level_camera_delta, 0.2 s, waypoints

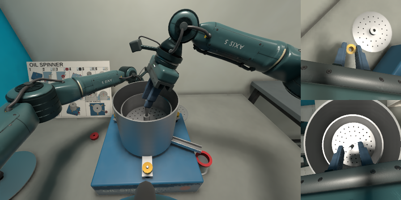R -10 231 297, -40 91 -8, -20 0 98, 34. L 9 396 533, 50 81 31, 52 0 -85, 21. Base. Head -2 38. Camera 494, 0 62 79, 100 0 0

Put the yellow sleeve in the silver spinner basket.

R502446503500503500516 L500447500500500500493 B500500500 E500500
